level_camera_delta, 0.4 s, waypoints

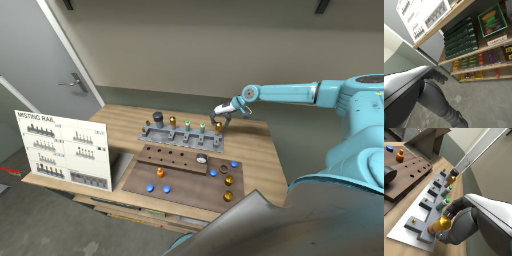R 145 465 487, 1 100 0, -91 1 41, 39, tips 15 20 124, 24 74 125, 6 74 125. L -399 683 -189, 0 100 0, 50 0 -87, 96, tips 15 12 123, 21 -106 124, 4 -106 125. Base. Head -30 46. Camera 1437, 0 71 70, 100 0 0

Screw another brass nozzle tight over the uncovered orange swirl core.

R498500500500415500499t500500500i500500500 B500500500
